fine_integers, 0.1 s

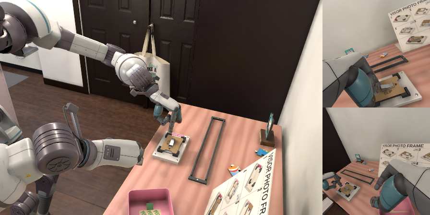R 680 -252 244, -9 66 -74, 99 12 -1, 10, tips 21 36 153, 23 79 155, 9 54 92. L 743 120 81, 19 -22 -96, -98 3 -20, 0, tips 30 -54 100, 26 -60 154, 9 -54 93. Base. Camera 878 -799 776, -16 83 -54, 97 22 4
67964,-25171,24353,-16685,-18797,-6346,1001,2089,3634,15280,2322,7941,15452,874,5409,9246,74341,11992,8067,21335,-22448,4574,0,2987,-5434,9984,2579,-5972,15366,882,-5445,9311,0,0,0

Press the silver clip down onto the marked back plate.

67986,-25127,24253,-16693,-18799,-6324,1010,2078,3634,15275,2280,7959,15478,872,5404,9251,73592,16855,9907,20770,-20886,5422,0,2985,-5467,9978,2568,-5871,15298,884,-5444,9299,8,4,-1
